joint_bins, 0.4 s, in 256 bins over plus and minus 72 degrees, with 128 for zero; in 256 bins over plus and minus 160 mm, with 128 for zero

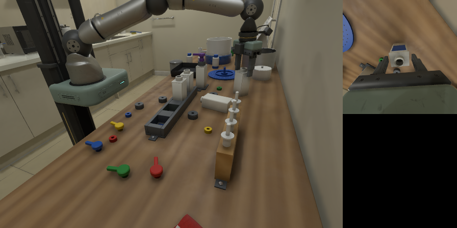R joints -30 65 -41 48 38 77 137, 718 183 103, 0 1 -100, 68 -74 0, 64. Torso joints 493. Base. Camera 727 -604 330, -36 80 -49, 93 37 -7

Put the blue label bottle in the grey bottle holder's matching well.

128 130 129 128 128 126 128 133 128 128 128 128
